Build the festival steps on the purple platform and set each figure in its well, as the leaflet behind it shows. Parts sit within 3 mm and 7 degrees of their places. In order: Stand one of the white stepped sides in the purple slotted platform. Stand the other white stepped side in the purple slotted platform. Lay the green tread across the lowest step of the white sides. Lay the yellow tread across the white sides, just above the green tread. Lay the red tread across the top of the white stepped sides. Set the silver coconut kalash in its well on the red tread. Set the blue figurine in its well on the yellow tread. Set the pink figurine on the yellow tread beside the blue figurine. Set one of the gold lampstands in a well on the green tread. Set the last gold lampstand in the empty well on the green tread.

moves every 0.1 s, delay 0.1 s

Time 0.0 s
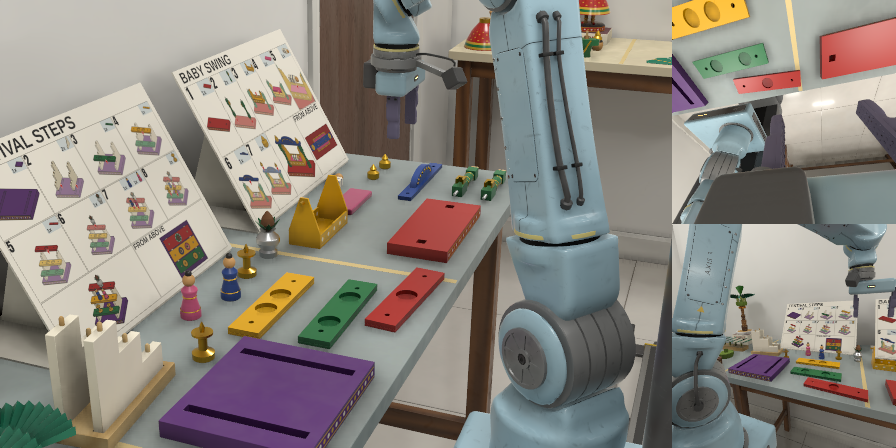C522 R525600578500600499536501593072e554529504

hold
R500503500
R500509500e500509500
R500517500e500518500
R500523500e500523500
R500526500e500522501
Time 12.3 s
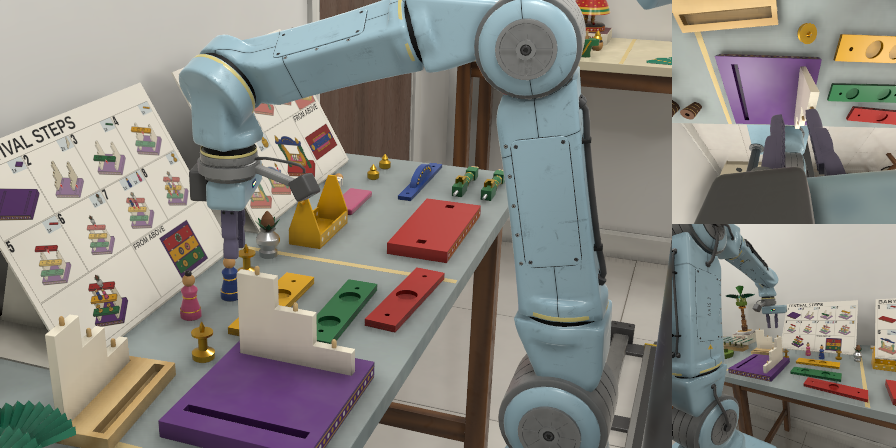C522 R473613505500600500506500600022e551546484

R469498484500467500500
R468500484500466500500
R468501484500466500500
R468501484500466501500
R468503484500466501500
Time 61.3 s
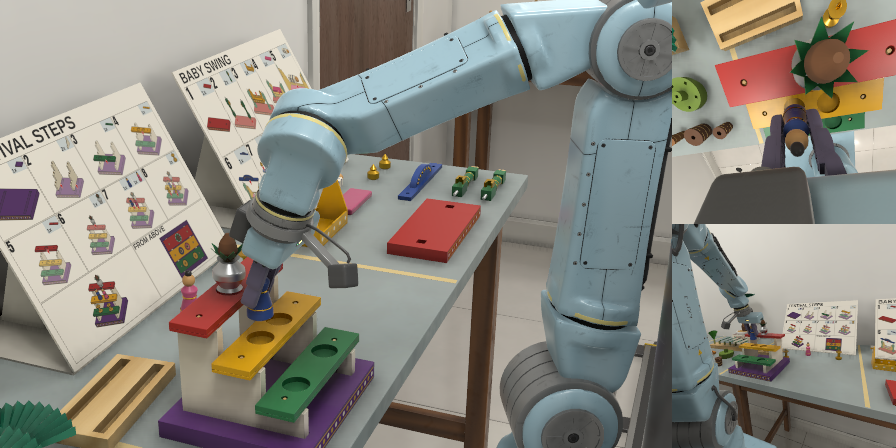C522 R482619485469594513537500593023e576545480

R499514500
R500512500
R500510500
R500507500
R500507500
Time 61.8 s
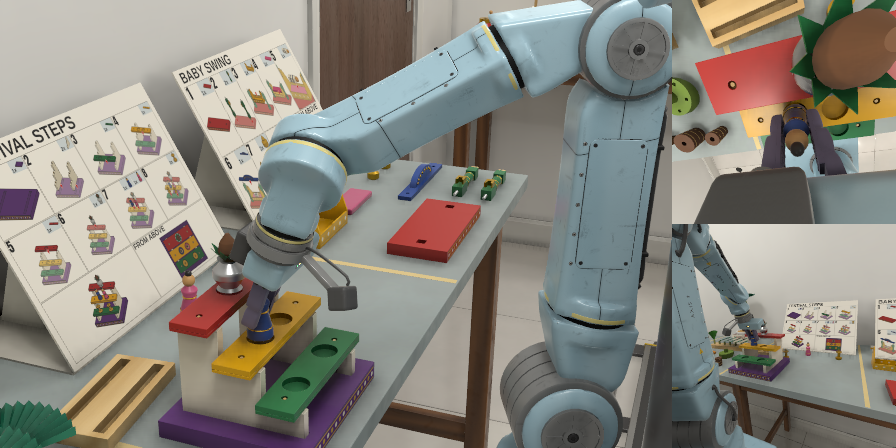C522 R482625485469594513537500593023e573545479

R500507500
hold
hold
hold
R500501500500500500510
hold
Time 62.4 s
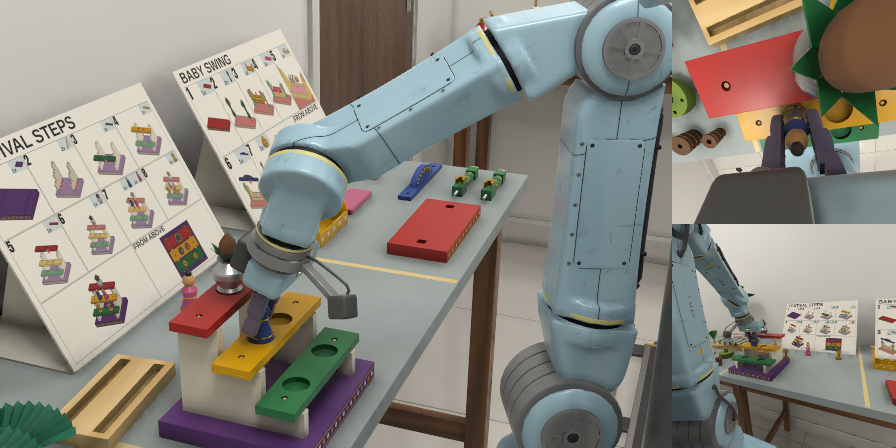C522 R482627485469594513537500593023e572545479

hold
hold
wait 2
R500497499
R501494498
R503489497
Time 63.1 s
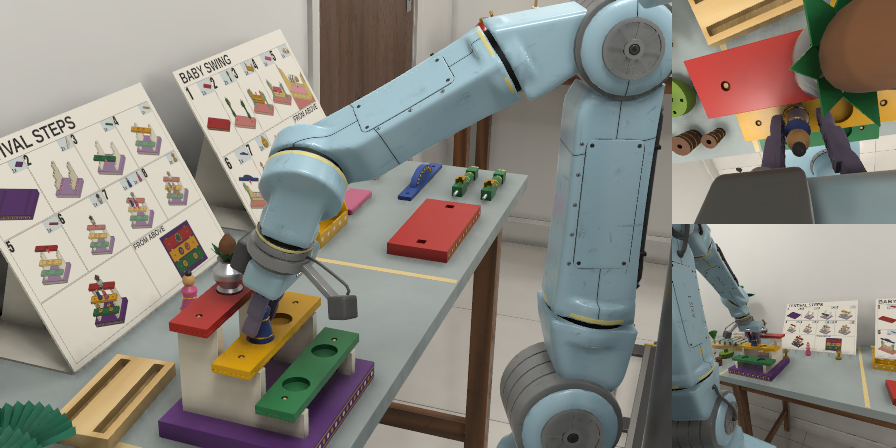C522 R482627485469594513537500593033e573545479

R505484496
R508479496
R509473497500500500504
R511462500
R511455506500499500500
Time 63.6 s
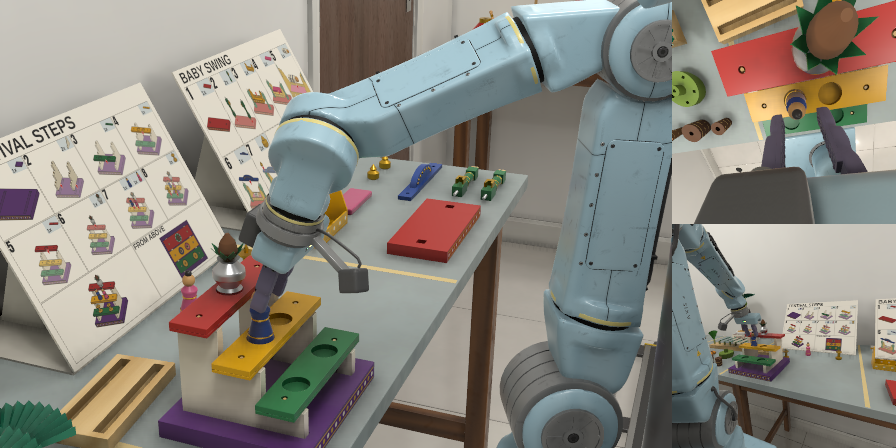C522 R485617483469594513537500593036e580546479

R505460521500498500500
R495475536500497499500
R486493549500496499500
R479508555500496500500
R475518556500496500500
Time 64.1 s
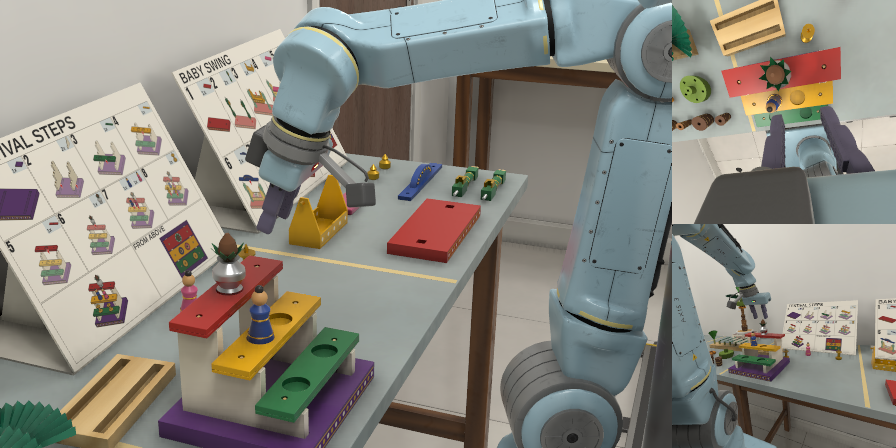C522 R485601497469594511533500595037e582546481

R474525555500496500500
R474531552500496501500
R473534549500496501500
R472538546500496500500
R473541543501496500500
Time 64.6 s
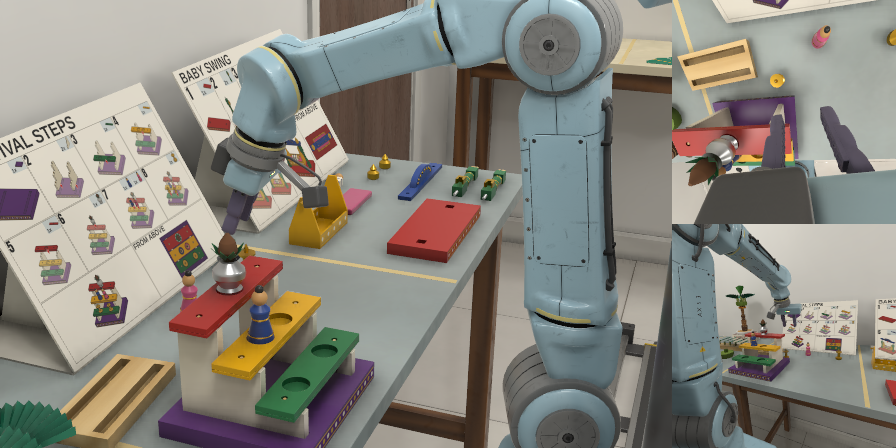C522 R471615525468594508525501597037e557545484

R474544538501497501500
R476545532
R481537520
R488526509500500500500
R494513502
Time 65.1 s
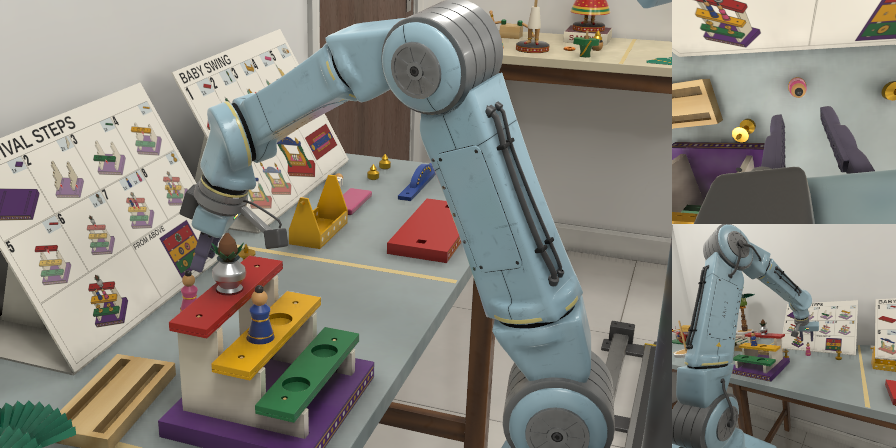C522 R458636543467594507520500598037e531552492

R498504501
R500501500
hold
hold
hold
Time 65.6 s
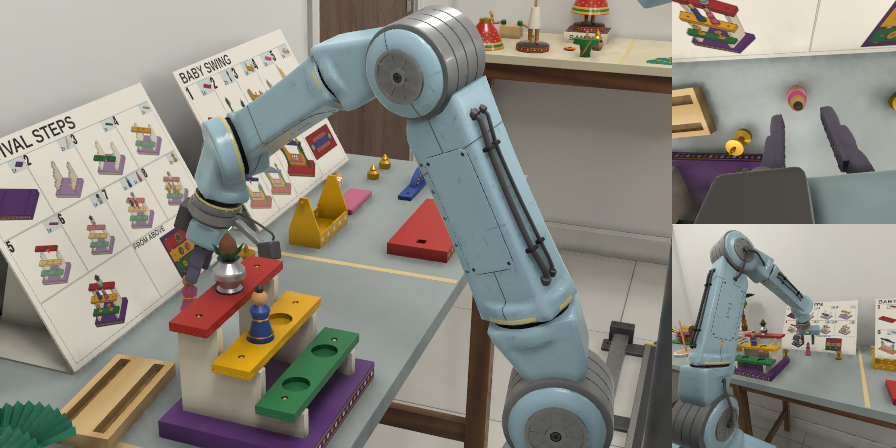C522 R456640544467594507520500598037e528554494

R498506500
R496513500
R493520502
R492522503
R494520504e486508505
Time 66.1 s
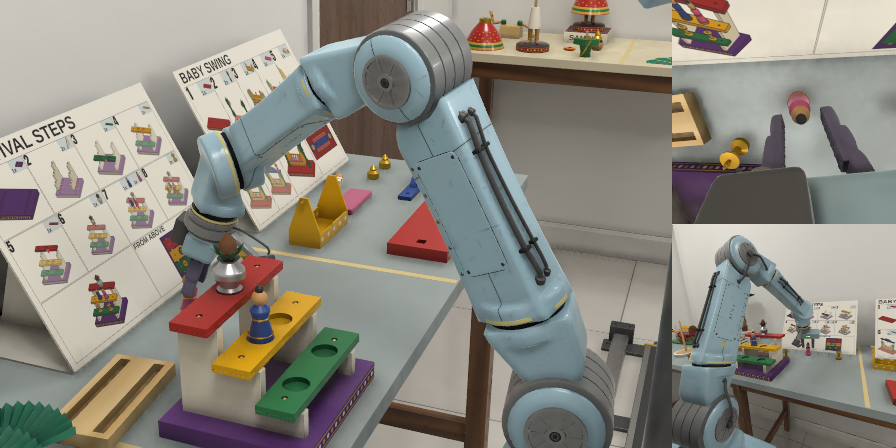C522 R454646545467594506520500598037e525555495

R497512505e490506503
R498505504
R499502502
hold
R501500499500500500463
hold
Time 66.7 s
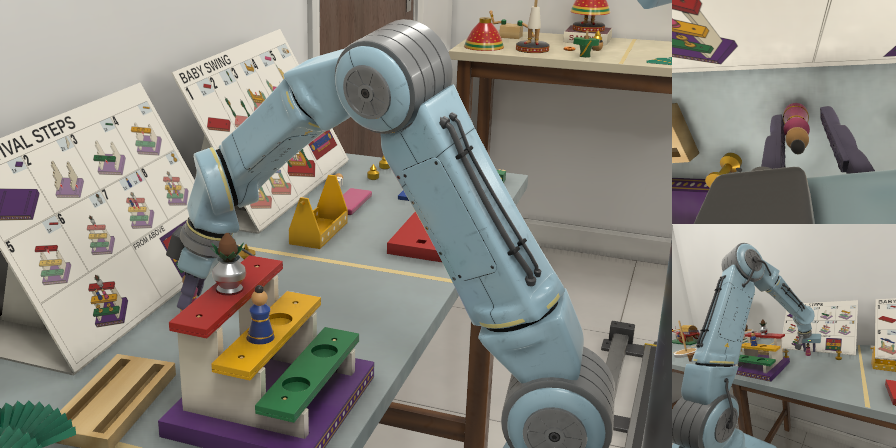C522 R453651546467594506520500598037e520558497

R500500500
hold
hold
hold
hold
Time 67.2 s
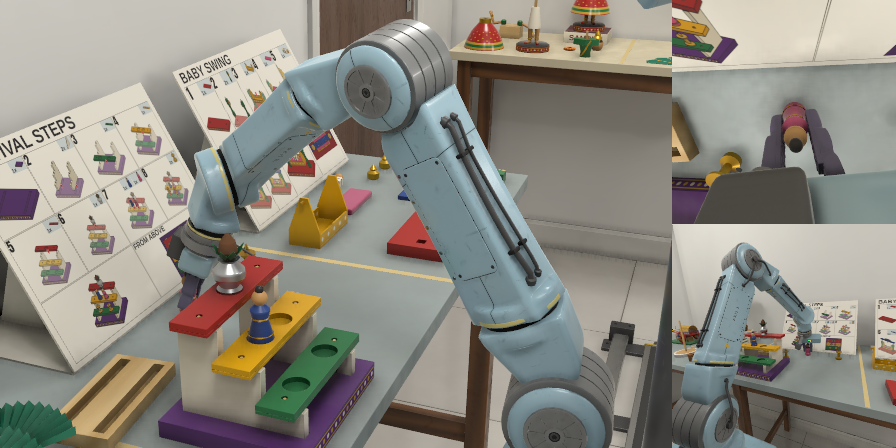C522 R453651546467594506520500598022e520558497

hold
R500493500
R501485500
R510473502
R522464504
R537462506
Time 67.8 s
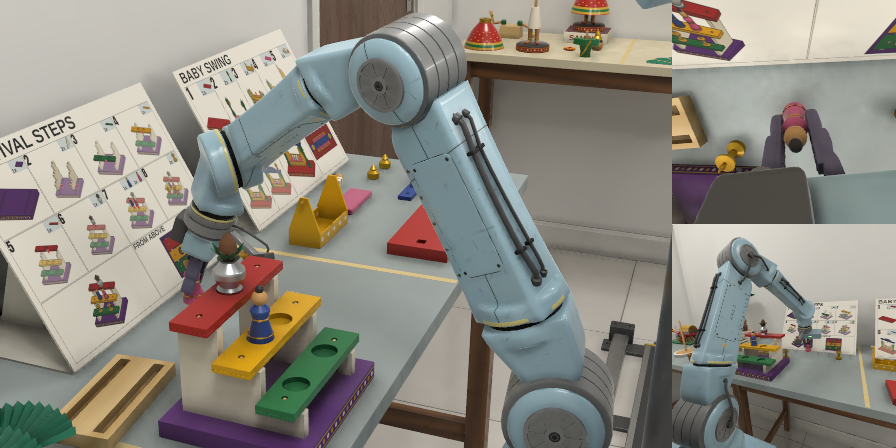C522 R456643547467594507520500598022e524556495

R546467507
R553470504
R555473500500499500500
R555475493500498500500
R553477485500498500500
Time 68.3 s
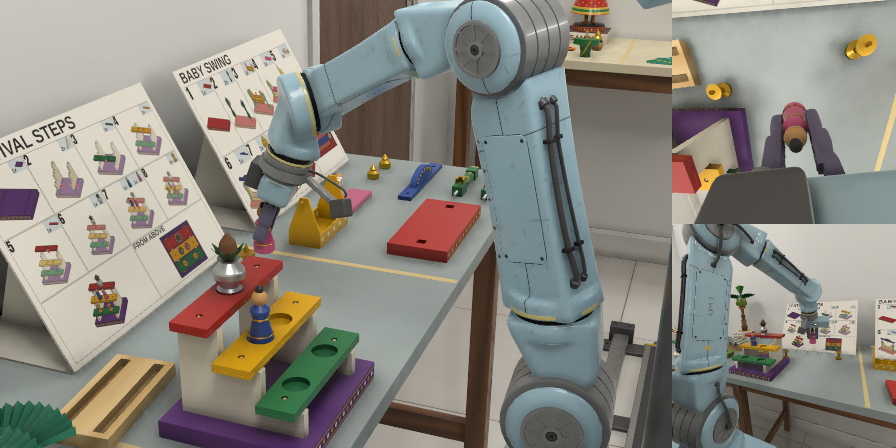C522 R482625549467594507520500598022e548547490

R546479471500497499500
R537482459499497499500
R520486449499497500500
R504490442500497500500
R490495440500497500500
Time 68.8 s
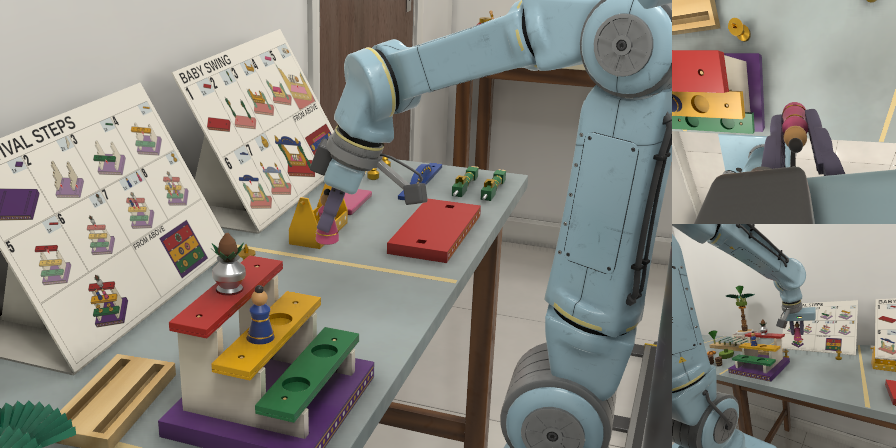C522 R501615529466594505515501599022e579546479

R480499441
R474503444499498500500
R473505450
R477508462
R485510476
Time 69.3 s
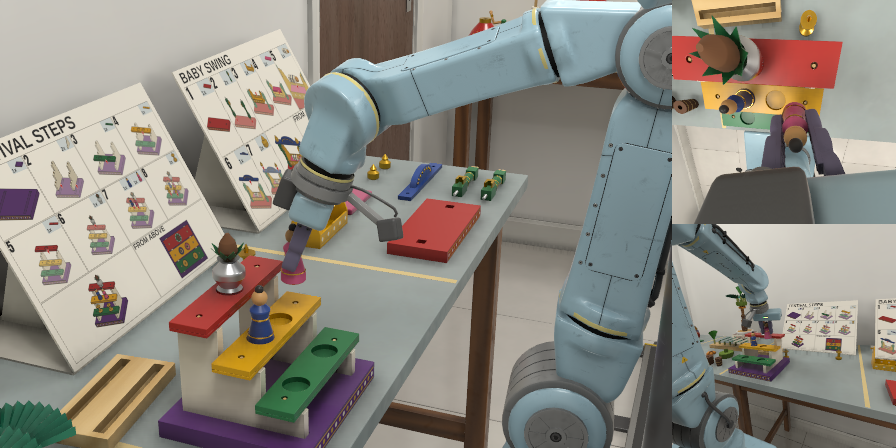C522 R490616500466594504512500599022e584546475

R492507488
hold
R499500500
hold
hold
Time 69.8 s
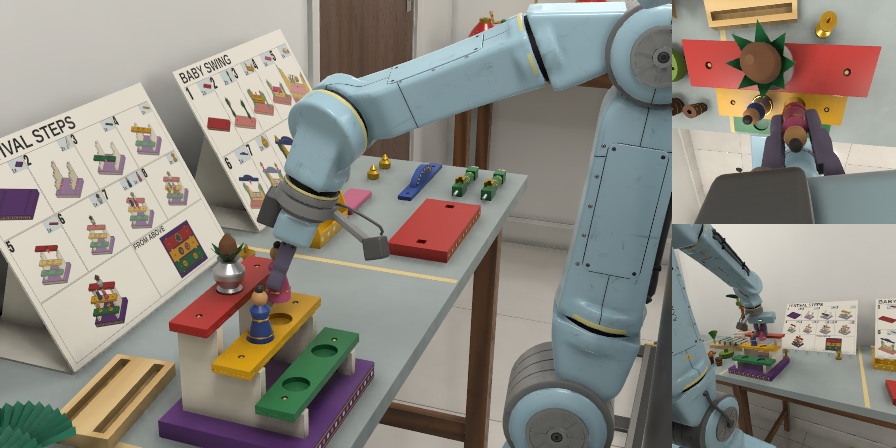C522 R488618495466594503512501599022e581546475

hold
R500506500
R500512500501499500500
R500513501
R500511500
R500509500
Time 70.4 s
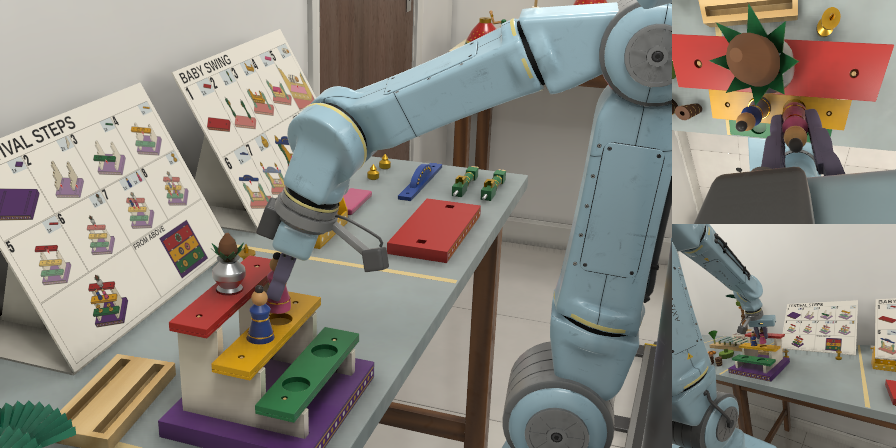C522 R488622496466594504511500599022e580546476

R500509500
R500507500
R500507500
hold
hold
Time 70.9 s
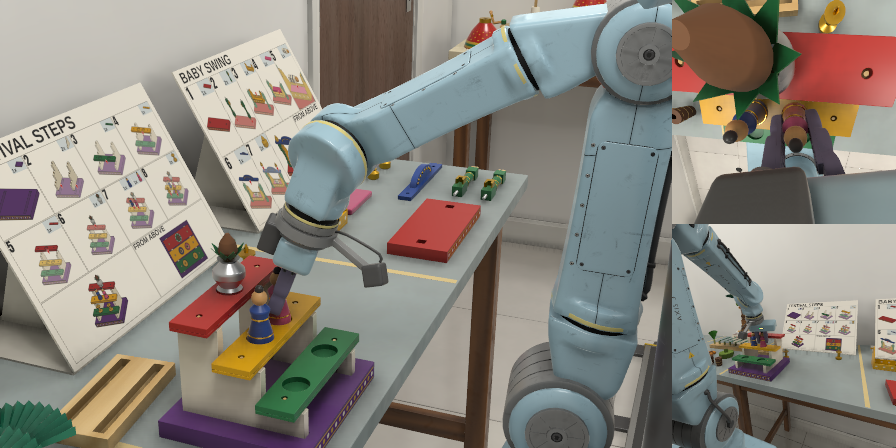C522 R488627495466594504511500599022e578545476

R500501500500500499511
hold
hold
hold
hold
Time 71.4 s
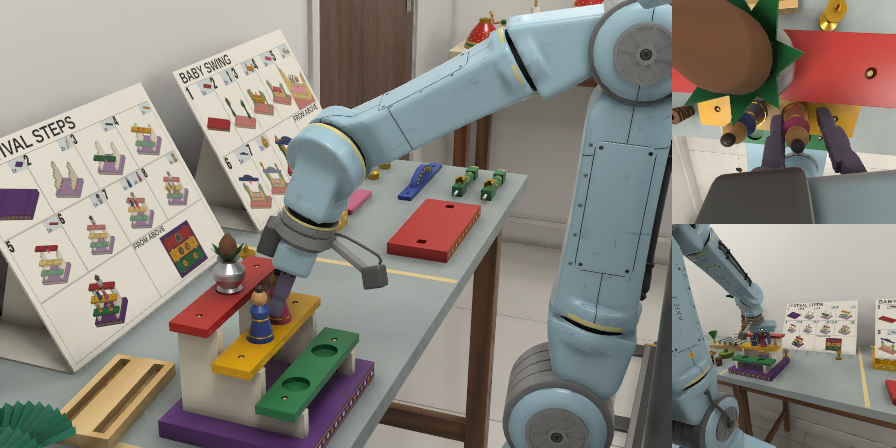C522 R488627495467594504511500599033e577545476

hold
R501497499
R502494498
R504489498
R505485498
R508479498
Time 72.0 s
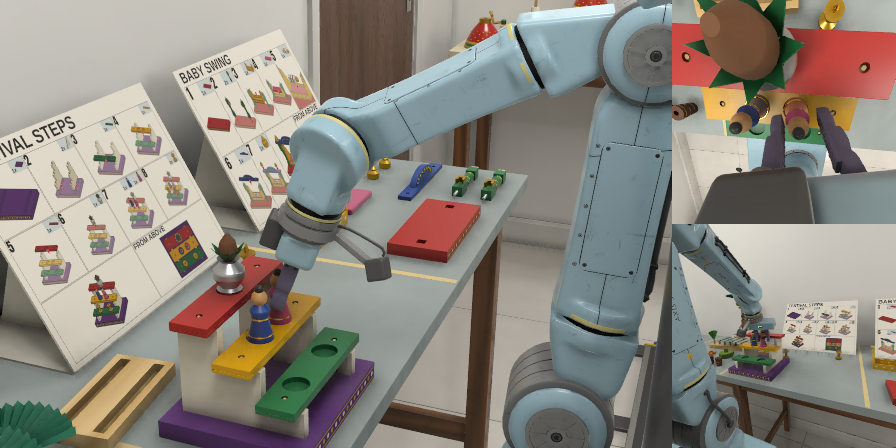C522 R489624495467594504511500599033e580546476

R510473499500499500507
R510463504500494500500
R507458510500486500500
R498467519500479500500
R489479527500474500500
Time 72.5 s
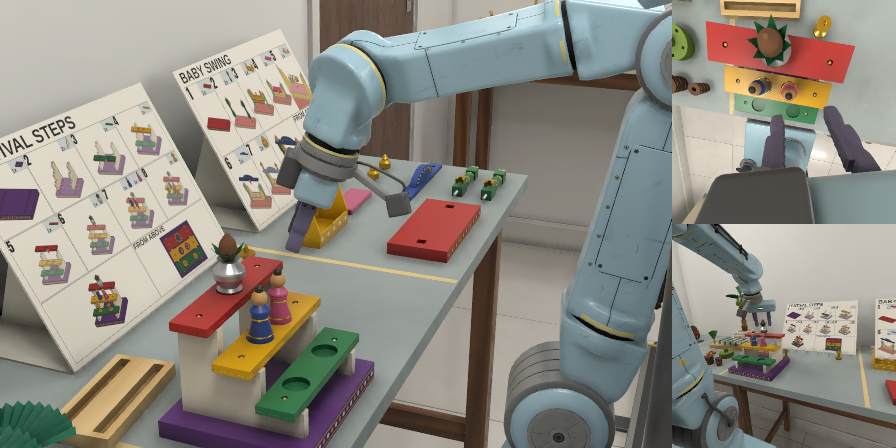C522 R493605498466594499496500600040e588547475

R482492531500472500500
R479502531500472500500
R477511529500472500500
R478517526500472500500
R478522525500470500500
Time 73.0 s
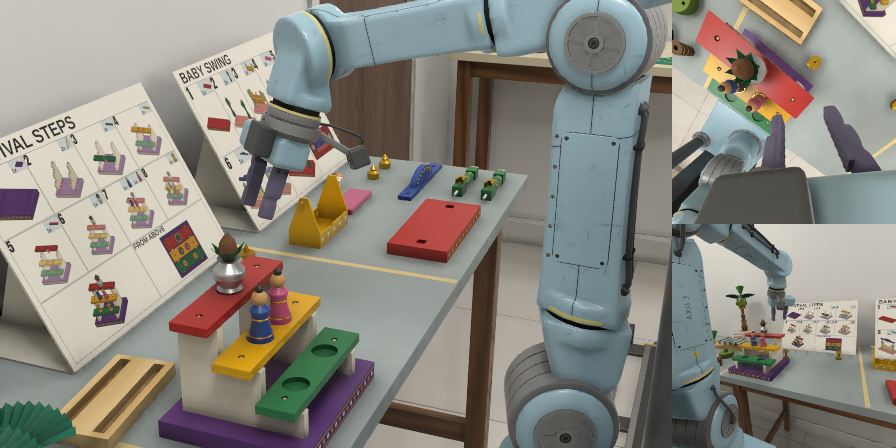C522 R482605513472594482447501585040e571545482

R477528523500469500500
R477534521501467501500
R480540515501466501500
R483545510500465500500
R487548503500467500500
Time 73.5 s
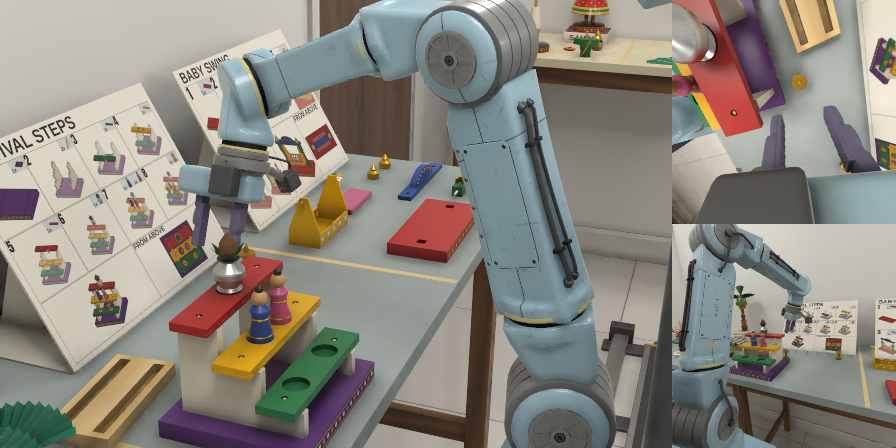C522 R471623523487594469408501540040e540549489

R491549497500470500500
R496539493500480501500
R498529493500490501500
R499515495500496500500
R499506498
